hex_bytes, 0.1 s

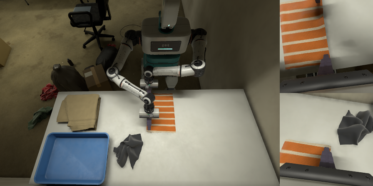R 12 1030 275, -1 89 -46, -100 0 3, 0. L 18 1030 535, -1 98 -20, -100 0 3, 0. Base. Camera 1869, -5 88 48, 100 5 0

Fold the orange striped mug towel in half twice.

80180280D800800800FFF7F980180E800800800FFF800800800
